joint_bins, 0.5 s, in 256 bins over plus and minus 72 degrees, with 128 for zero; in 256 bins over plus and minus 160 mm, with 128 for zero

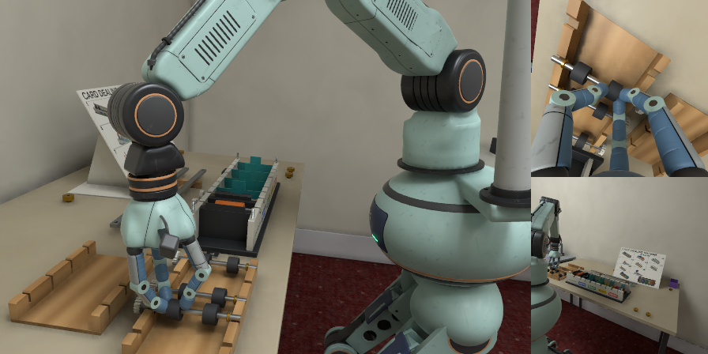R joints -41 50 81 -2 47 43, 392 390 47, -11 0 -99, 99 -1 -11, 12, tips 0 -26 147, 7 4 148, -7 4 148. Torso joints 267. Base. Camera 222 853 368, 10 -96 -28, -99 -12 7

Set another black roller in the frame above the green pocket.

132 110 140 128 134 123 35 128 129 127 126 127 126 130 127 126 128 128 128 128
